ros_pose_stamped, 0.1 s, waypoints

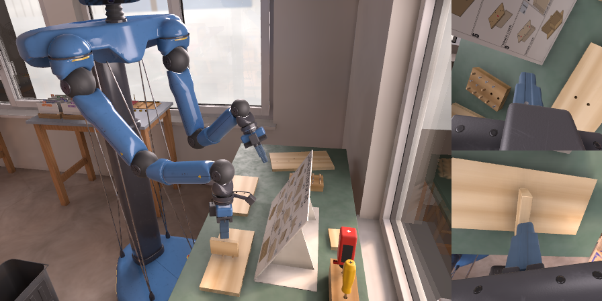R 635 -90 912, 6 -10 -99, 75 -65 11, 0. L 527 256 1005, 50 5 -87, -63 -66 -40, 0. Base. Camera 1255 -658 1648, -64 62 -46, 71 70 -6
right_pose: {position: {x: 0.6353, y: -0.0898, z: 0.9123}, orientation: {x: 0.909, y: 0.412, z: 0.006, w: 0.059}}
right_gripper: {position: 0.0000}
left_pose: {position: {x: 0.5273, y: 0.2561, z: 1.0052}, orientation: {x: -0.884, y: 0.390, z: -0.227, w: 0.126}}
left_gripper: {position: 0.0000}
base: {forward: 0.0000, left: 0.0000, turn_left: 0.000}

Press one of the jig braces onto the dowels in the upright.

right_pose: {position: {x: 0.6254, y: -0.0998, z: 0.9159}, orientation: {x: 0.722, y: 0.669, z: 0.016, w: 0.176}}
left_pose: {position: {x: 0.5294, y: 0.2525, z: 1.0043}, orientation: {x: -0.884, y: 0.389, z: -0.228, w: 0.124}}
base: {forward: 0.0000, left: 0.0001, turn_left: 0.000}
